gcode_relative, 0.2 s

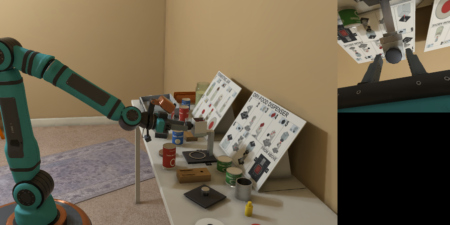R 603 -353 152, 91 -36 -19, 37 93 0, 50. Camera -195 -1412 644, 54 78 -31, 83 -56 3

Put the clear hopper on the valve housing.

G91 G1 X-13.1 Y10.5 Z0.7 A1.6 B3.8 C2.5 S50.1
